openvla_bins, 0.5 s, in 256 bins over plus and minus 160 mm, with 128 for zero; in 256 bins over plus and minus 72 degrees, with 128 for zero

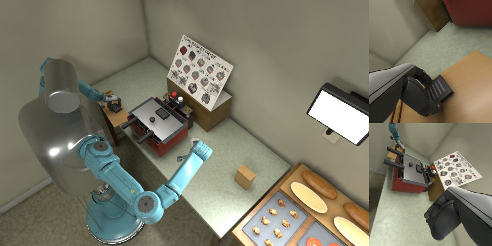R 48 150 1166, 1 62 78, -2 -78 62, 0, tips 21 44 81, 17 48 124, 6 44 75. L -498 -112 1770, 1 62 79, -70 56 -44, 50, tips 15 -16 124, 21 -81 125, 4 -81 125. Base. Camera 2139, -1 -62 -78

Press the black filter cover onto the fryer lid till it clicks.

128 128 128 128 128 128 0 128 128 128 128 128 128 128 128 128 128 109 105 128 128 128 97 125 155 140 128 109 135 128 117 131 128 128 128
